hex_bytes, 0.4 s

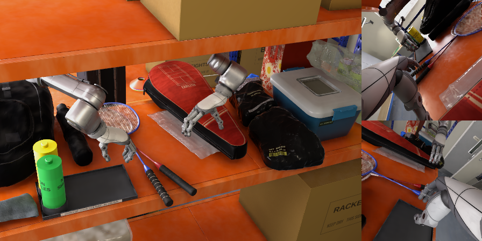R -167 954 1209, -3 100 9, 95 -1 32, 42, tips 14 22 134, 24 80 135, 7 80 135, -11 80 131. L 130 937 1358, 0 98 -20, 86 10 50, 104, tips 7 25 126, 25 -128 125, 6 -129 125, -11 -129 121. Base. Camera 1064, 3 55 83, 100 -5 0

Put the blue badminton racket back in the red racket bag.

7FE7EF8048008008009878008008008008008008008008008008008008037EF7FF80080080000080080080080080080080080080080080080080D835878
